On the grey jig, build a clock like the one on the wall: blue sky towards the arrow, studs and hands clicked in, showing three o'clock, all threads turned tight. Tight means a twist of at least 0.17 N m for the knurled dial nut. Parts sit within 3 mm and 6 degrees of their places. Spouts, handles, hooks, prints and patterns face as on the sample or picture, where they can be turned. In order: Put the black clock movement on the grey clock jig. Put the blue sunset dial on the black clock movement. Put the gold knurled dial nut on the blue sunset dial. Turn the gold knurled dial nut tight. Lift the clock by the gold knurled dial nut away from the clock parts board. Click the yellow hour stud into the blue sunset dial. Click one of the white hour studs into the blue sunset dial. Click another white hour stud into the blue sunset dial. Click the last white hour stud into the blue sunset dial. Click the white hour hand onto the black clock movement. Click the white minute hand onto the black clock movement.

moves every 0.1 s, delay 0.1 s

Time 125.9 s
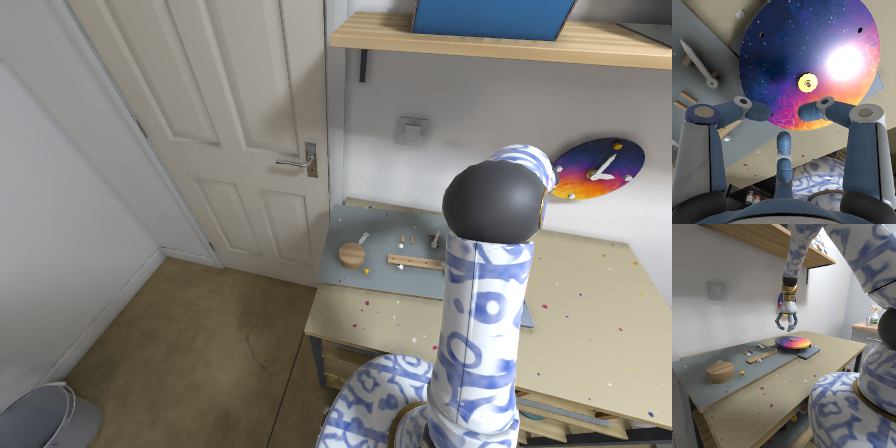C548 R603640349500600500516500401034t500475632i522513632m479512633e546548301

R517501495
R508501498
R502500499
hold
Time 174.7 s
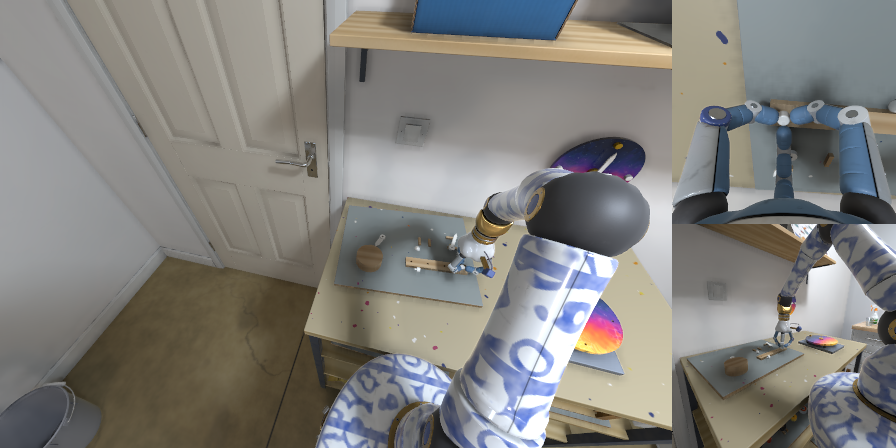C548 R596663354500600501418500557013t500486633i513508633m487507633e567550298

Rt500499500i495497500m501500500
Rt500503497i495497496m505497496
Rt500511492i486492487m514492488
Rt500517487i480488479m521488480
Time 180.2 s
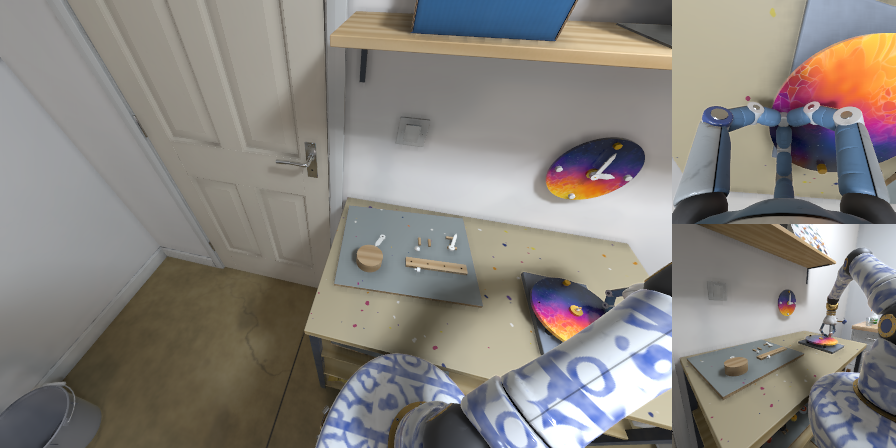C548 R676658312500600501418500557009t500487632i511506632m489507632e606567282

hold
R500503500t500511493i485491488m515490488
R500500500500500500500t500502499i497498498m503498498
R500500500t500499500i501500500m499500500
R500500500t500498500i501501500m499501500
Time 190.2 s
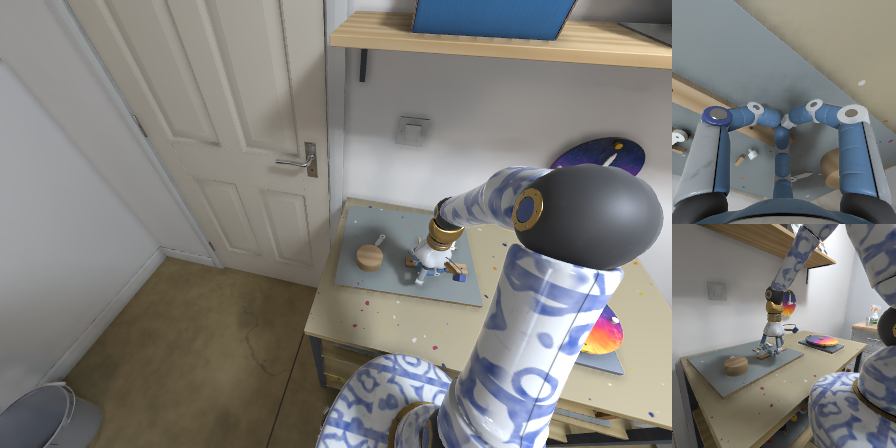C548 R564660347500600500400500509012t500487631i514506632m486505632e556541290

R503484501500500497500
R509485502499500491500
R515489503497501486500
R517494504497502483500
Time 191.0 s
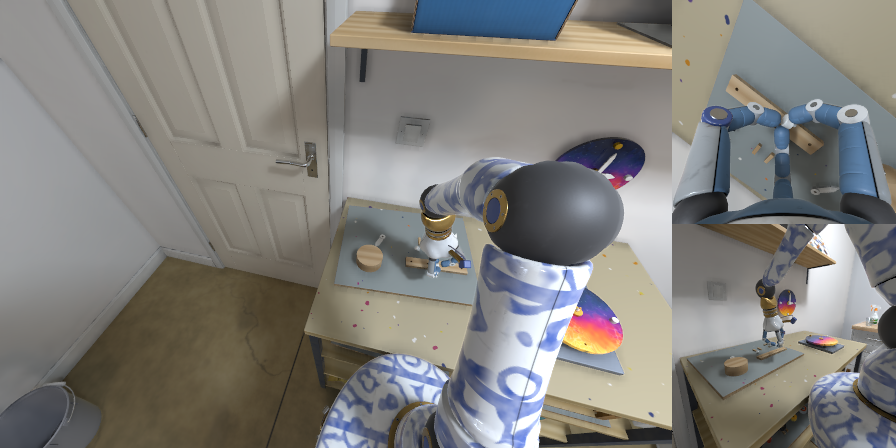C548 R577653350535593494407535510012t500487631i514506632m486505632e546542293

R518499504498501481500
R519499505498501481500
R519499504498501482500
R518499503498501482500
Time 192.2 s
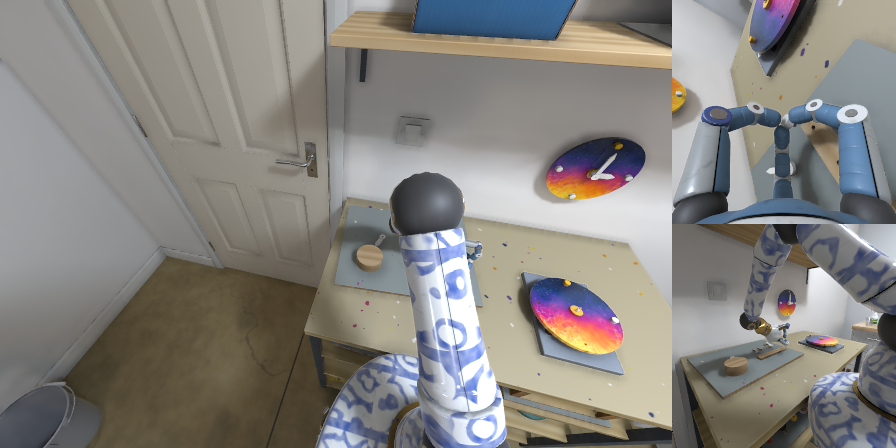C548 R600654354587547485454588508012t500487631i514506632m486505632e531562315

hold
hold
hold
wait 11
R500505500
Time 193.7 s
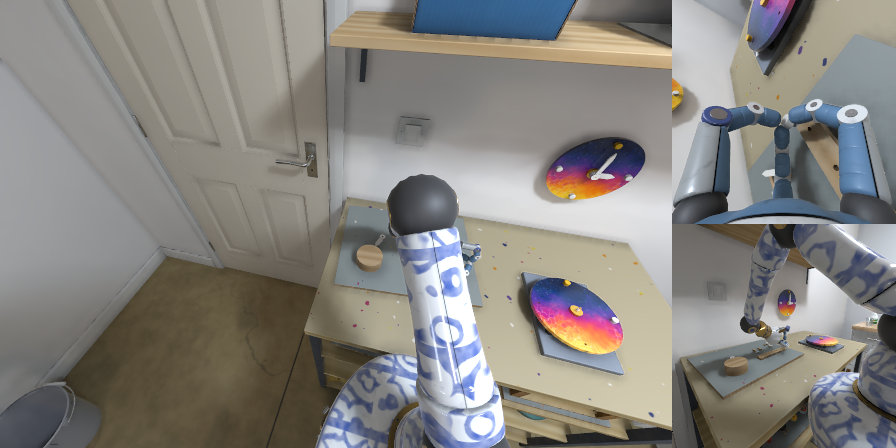C548 R600655354587547485454588508012t500487631i514506632m486505632e531563315

R499510501
R499510502
R499508501
R499506500
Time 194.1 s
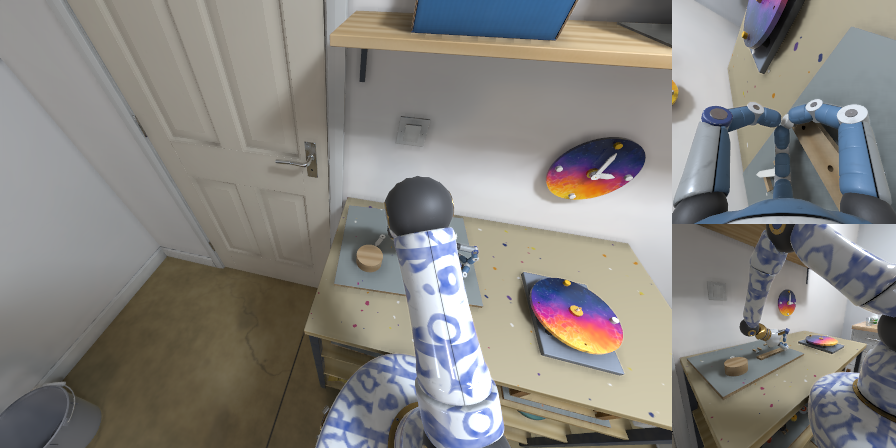C548 R599659354587547485454588508012t500487631i514506632m486505632e530566317

R499504500
R499503500
R500503500
R500502500
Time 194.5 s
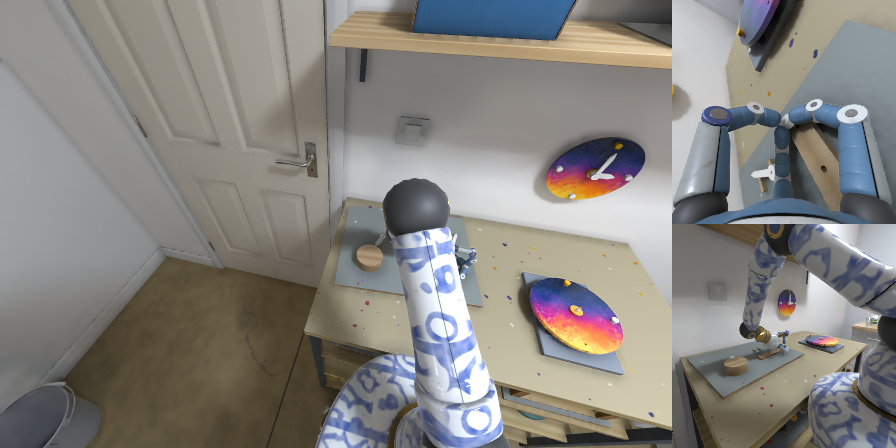C548 R599661354587547485454588508012t500487631i514506632m487505632e530567318

R500501500
hold
hold
R499500500
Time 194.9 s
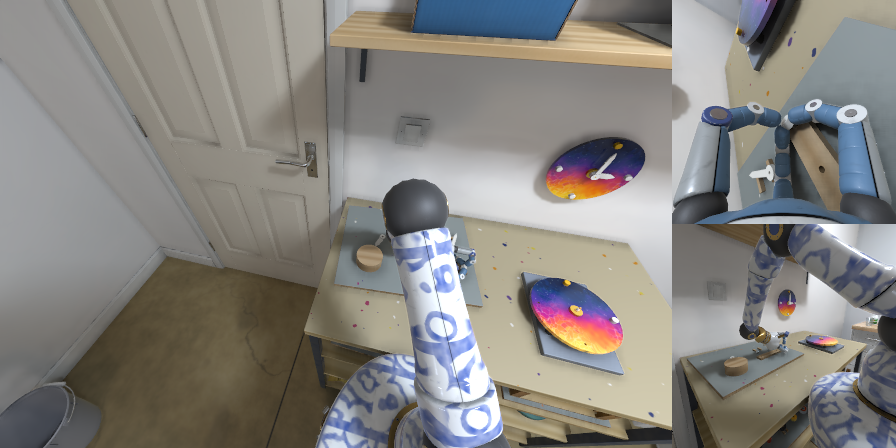C548 R599662354587547485454588508012t500487631i514506632m487505632e530567318

R498500500
R498501500
R498501501
R498500501
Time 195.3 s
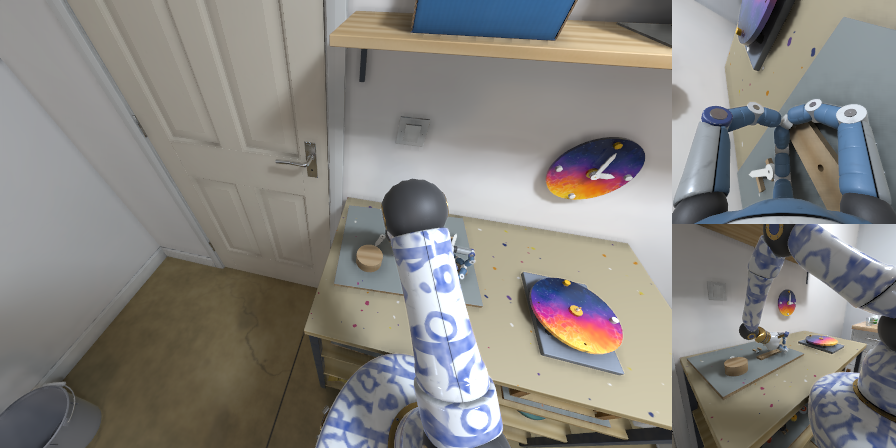C548 R598662354587547485454588508011t500487631i514505632m487505632e530567318

R498500500
R498501500
hold
Rm505500498
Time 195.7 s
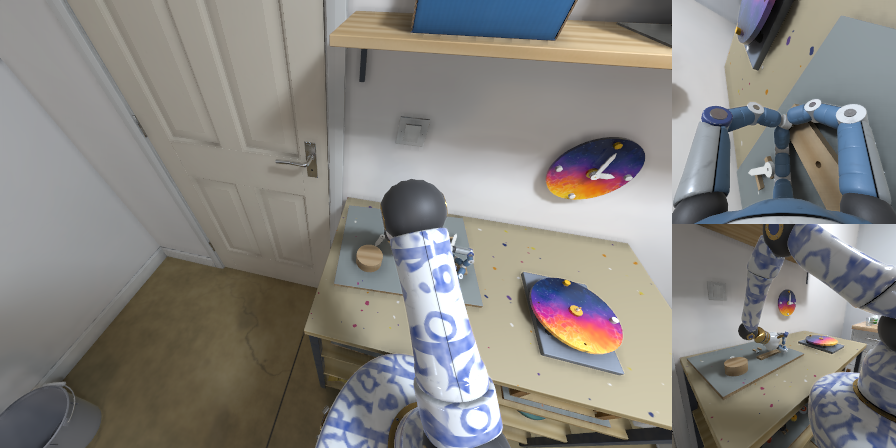C548 R598662355587547485454588508011t500487631i513505631m487505631e529567318

Ri495500498
hold
hold
Rt500499500m504500498
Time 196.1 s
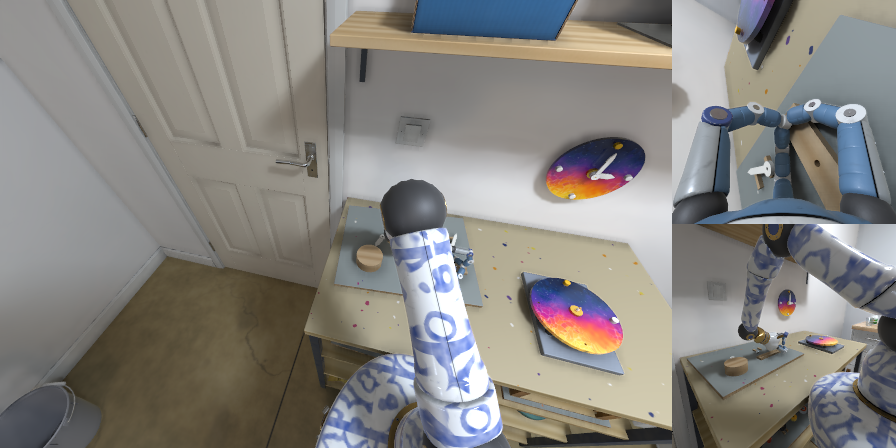C548 R598662355587547485454588508011t500487631i513505631m487505631e529567318

Rt500498500i498502499m502502499
Rt500496502i501504501m498504501
Rt500495502i502504501m497504501
R500500500i502505501m497504501
Ri502505501m498504501
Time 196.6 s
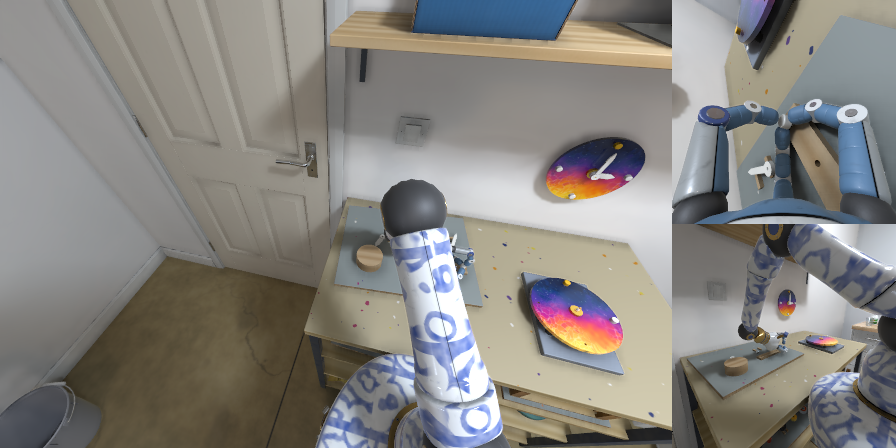C548 R598662355587547485454588508016t500483632i515506632m486506631e529567318

Rm498504502
R500500500i501505502
Rm499504502
hold
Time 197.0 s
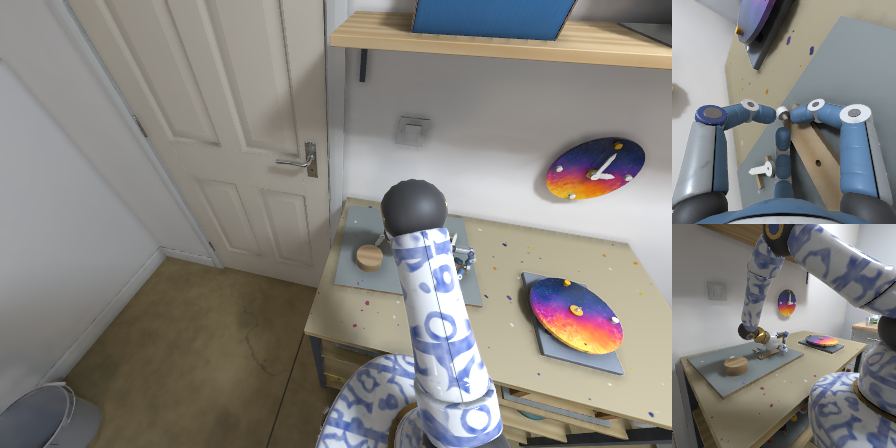C548 R598662355587547485454588508020t500482633i515508632m484508632e530567318

R500500500i501504502
Rm499504502
R500499500i501504502
R500497500m499503501
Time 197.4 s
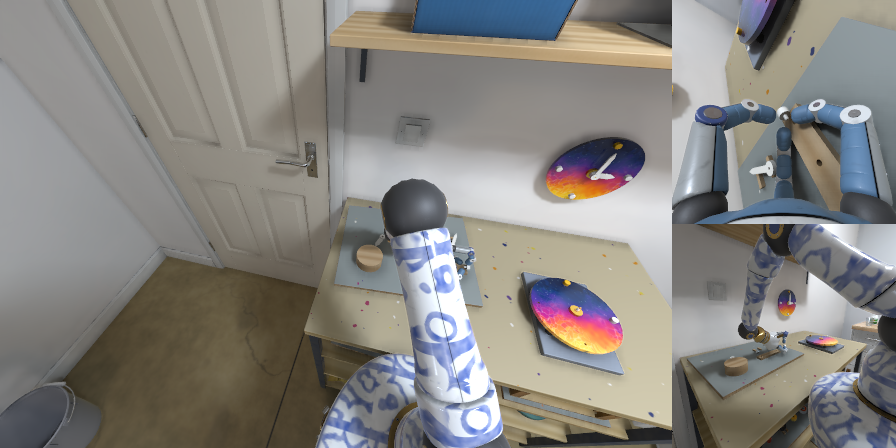C548 R598661355587547485454588508021t500481633i516509633m484510633e530567318

R500494500
R500489500i501502500m500500499
R500489500i500498499m501498499
Ri499497499
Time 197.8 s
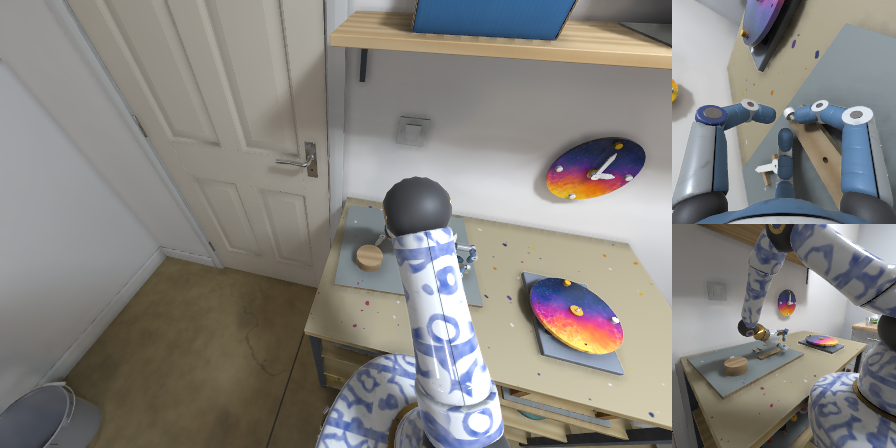C548 R598657355587547485453588508023t500481633i516512634m484511633e530564316

R500498500m501498500
hold
Rm500499500
R500496500
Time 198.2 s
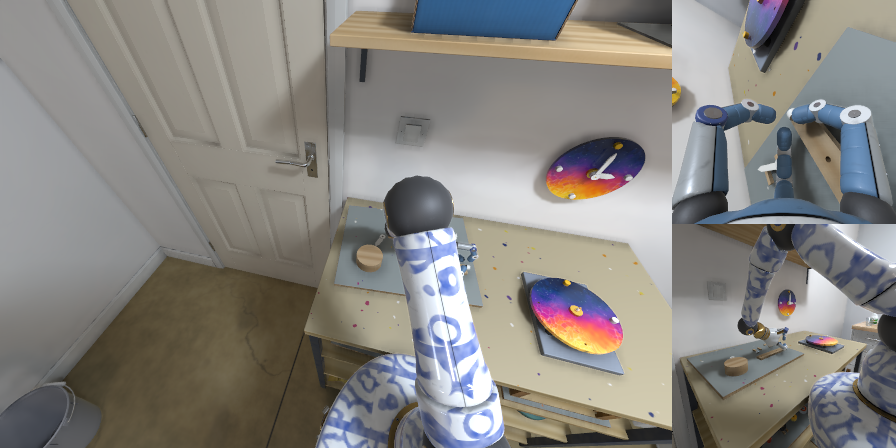C548 R598657355587547485454588508020t500481633i516509633m484509633e530564316

R500487500500500501500i501500500
R500483500500500505500
R501486499501501511500
R501491499503501516500
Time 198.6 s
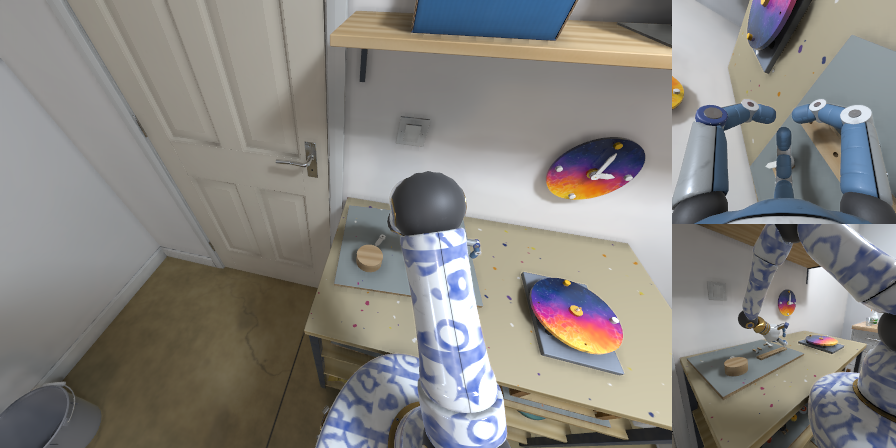C548 R598651354583554485446584509021t500482633i516509633m484509633e534557311

R500495500503500518500
R500497500503500518500
R501498500503500518500
R501497499503500518500
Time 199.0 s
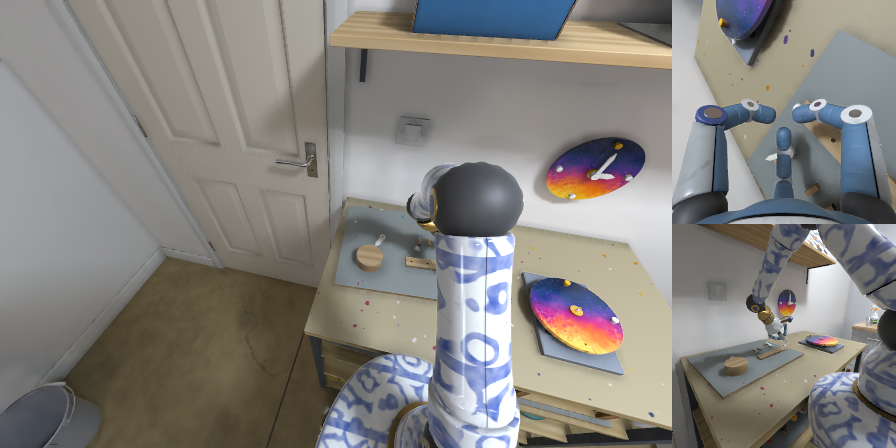C548 R597650354565575488426566513021t500482633i516509633m484509633e543549303

R501497499503500518500
R501498500503500518500
R501498500503500518500
R501498500503500518500
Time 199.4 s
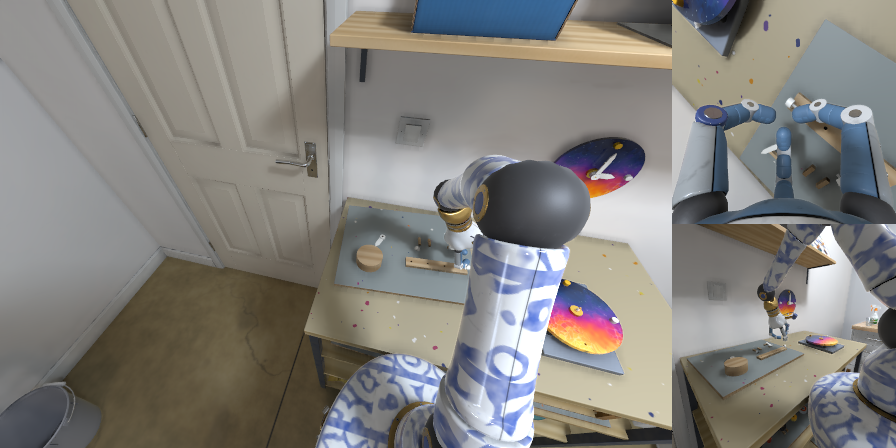C548 R597650354542590492411543515021t500482633i516509633m484509633e553545297

R501498500504501518500
R501498499504501518500
R501498499503500518500
R502500500503500517500
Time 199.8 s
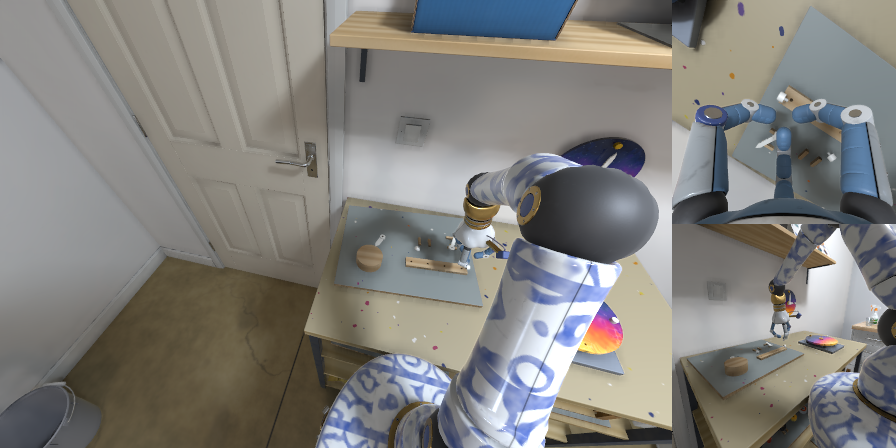C548 R596649354516599497403517517021t500482633i516509633m484509633e562544292

R502504500503500515500
R501508499502500511500
R500511499501500506500
R500511500500500502500
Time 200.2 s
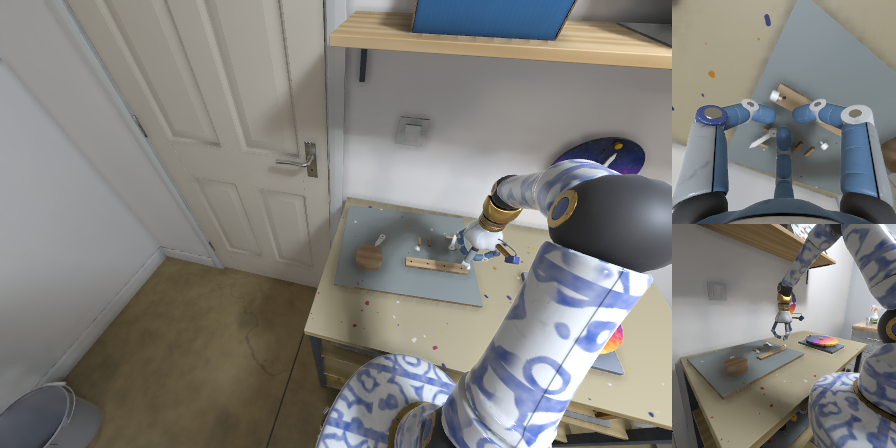C548 R596652354500600501402500517021t500482633i516509633m484509633e569546292

hold
R500501499
hold
hold
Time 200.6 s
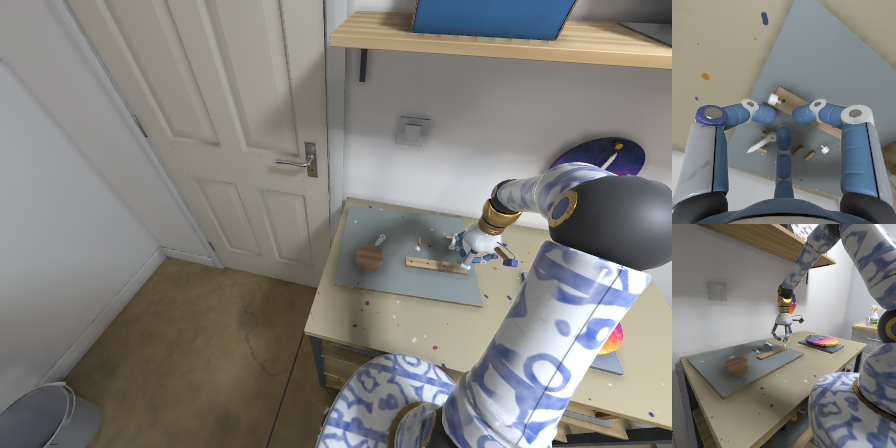C548 R596654354500600500402500517021t500482633i516509633m484509633e569546292

hold
R506505500500499500500t500497500i502501500m497502500
R512510499500497500500
R514515499500497500500t500498500m498501500
R512518498500498499500
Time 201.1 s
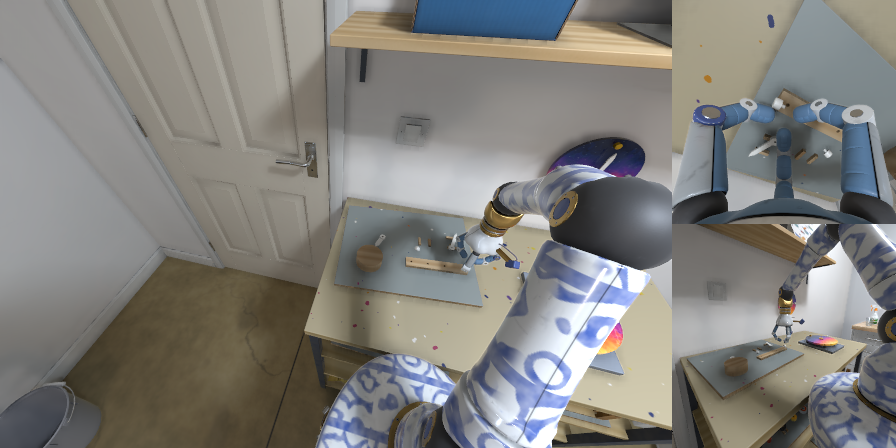C548 R599657354499600500401499515025t500479633i518510633m482510633e572549294

R506516499
R502510500500499500500
R500505500
hold
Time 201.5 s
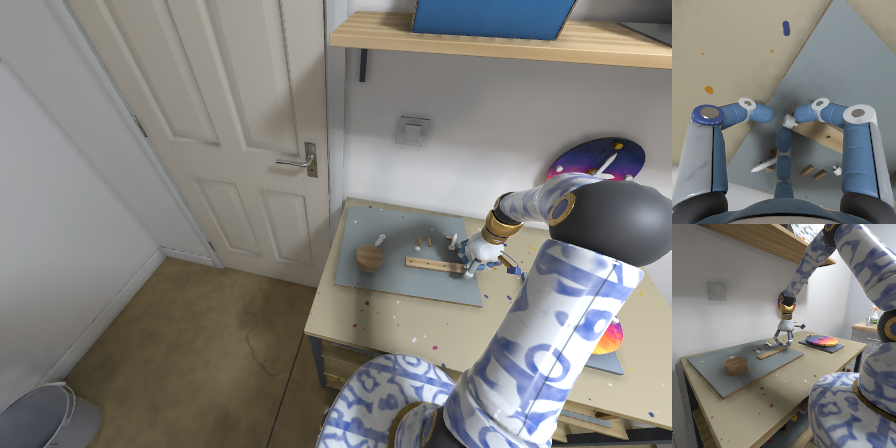C548 R602663354500600500401500513026t500479633i518510633m482510633e574551296

hold
Rt500504500i497498500m503498500
Rt500506500i495497500m505497500
hold
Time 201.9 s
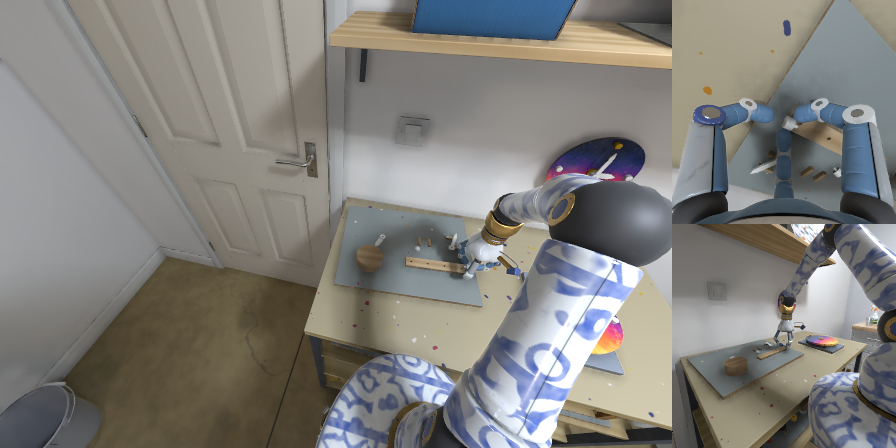C548 R602663354500600500401500513020t500482633i516509633m484509633e574551296

Rt500501499i497499498m502499498
Rt500503498i495497496m505497496
Rt500503498i494497496m506497496
hold
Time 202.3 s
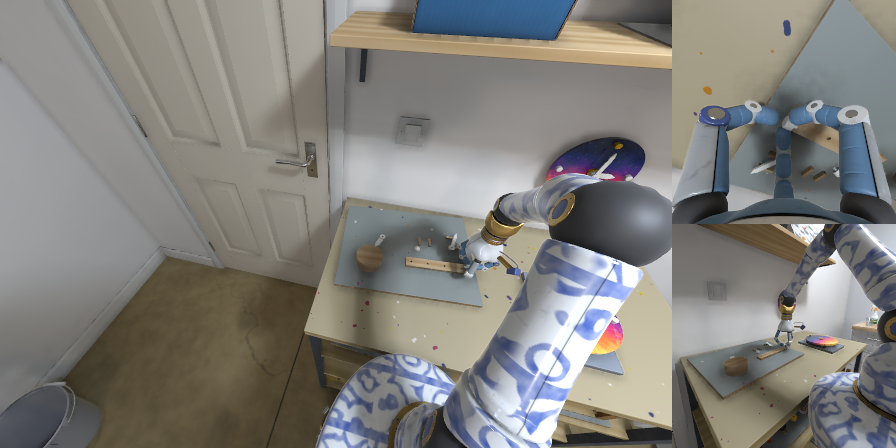C548 R602663354500600500401500513013t500486631i514506632m486506632e574551296

hold
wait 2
R500498500
R500497500
R500496500
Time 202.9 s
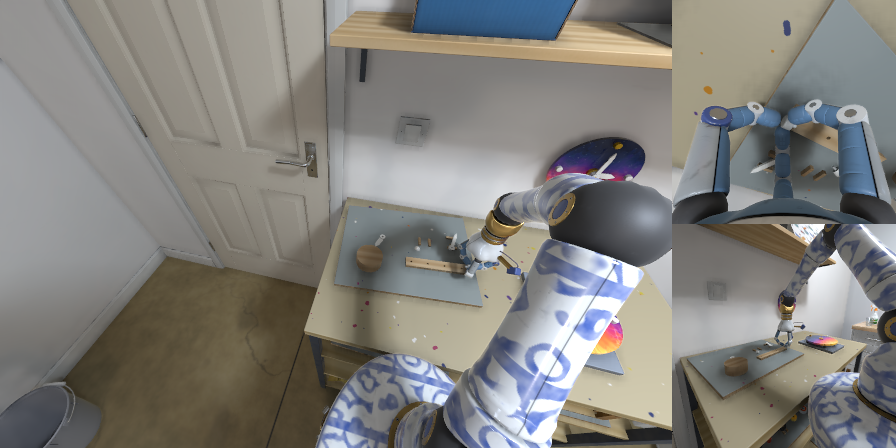C548 R602662354500600500401500513012t500487630i514506632m486506632e574551296

R500495500t500499500i496500498m504500498
R500494500t500499500i495499498m505499498
R500495500t500501500
R500495499t500501500i495499497
